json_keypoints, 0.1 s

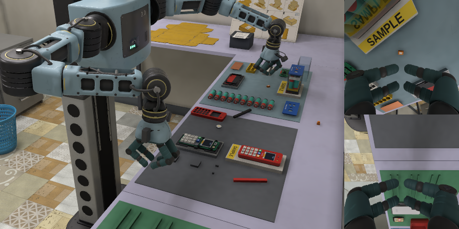R 372 -417 928, 0 -13 -99, 100 0 0, 7, tips 19 -12 110, 19 12 109, -19 12 109, -19 -12 109. L 500 504 856, -10 6 -99, -58 -81 1, 8, tips 19 12 109, 19 -12 110, -19 -12 109, -19 11 109. Base. Camera 713 -1099 1492, -34 81 -48, 92 39 0
{"right": {"points": [372.7, -402.1, 1046.7, 358.5, -417.2, 927.7, 386.0, -417.1, 927.6], "thumb": [18.6, -12.0, 109.5], "index": [18.6, 11.7, 109.2], "middle": [-18.6, 11.6, 108.6], "ring": [-18.6, -12.1, 109.2]}, "left": {"points": [512.5, 496.9, 975.0, 491.9, 492.5, 856.0, 508.3, 515.5, 855.7], "thumb": [18.6, 11.9, 109.1], "index": [18.6, -12.5, 109.6], "middle": [-18.6, -11.8, 108.8], "ring": [-18.6, 11.4, 108.6]}, "base": [0.0, 0.0, 0.000]}

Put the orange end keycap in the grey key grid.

{"right": {"points": [372.4, -402.3, 1046.6, 357.9, -417.4, 927.7, 385.8, -417.4, 927.5], "thumb": [18.6, -12.8, 109.3], "index": [18.6, 11.8, 109.1], "middle": [-18.6, 11.1, 108.4], "ring": [-18.6, -11.6, 109.0]}, "left": {"points": [512.2, 499.3, 956.1, 492.8, 498.0, 836.8, 510.7, 519.3, 836.9], "thumb": [18.6, 12.0, 109.1], "index": [18.6, -12.6, 109.5], "middle": [-18.6, -11.7, 108.7], "ring": [-18.6, 11.4, 108.5]}}
